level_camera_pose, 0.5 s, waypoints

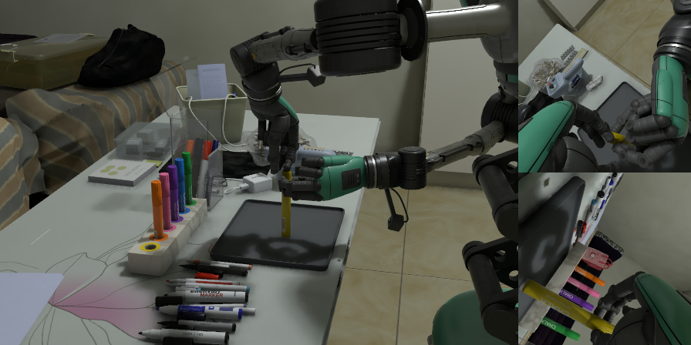R 55 449 1159, -83 12 54, -55 -4 -83, 12, tips 16 33 124, 24 59 125, 6 60 125, -10 43 56, -22 42 51. L 36 410 1148, -7 99 -15, -42 -17 -89, 23, tips 15 -27 125, 23 -65 125, 6 -66 126, -10 -40 66, -22 -39 59. Base. Camera 1016, 0 35 94, 100 0 0
R514612540417512554445496417012t500500500i500500500m500500500r500500500l500500500 L509602537493599485458483411023t500500500i500500500m500500500r500500500l500500500 B500500500

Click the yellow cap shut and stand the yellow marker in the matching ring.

R513612540417512554445496417000t503512497i499494498m500495498 L502594521493599484460483410025i501498501r500500499
